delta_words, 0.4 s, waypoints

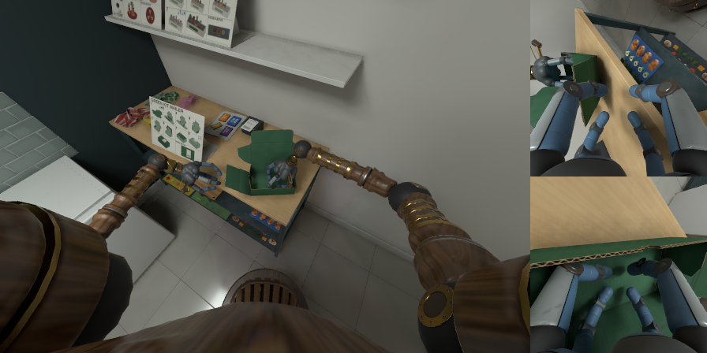R 52 834 543, -41 91 -2, -67 -29 68, 44, tips 0 -29 174, 35 0 177, 0 35 177, -30 0 175. L -268 806 533, 80 60 3, -39 56 -73, 60, tips 0 40 179, 40 0 179, 0 -40 179, -39 0 178. Base. Head 5 55. Camera 859, 0 82 57, 100 0 0

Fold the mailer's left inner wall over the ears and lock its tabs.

R left 2 down 8 tipleft 1 open 13t500491505i503500501m500503501r493500503 L right 25 tipaway 0 open 1t500501500i500500500m500500500r500500500 B500500500 E499500
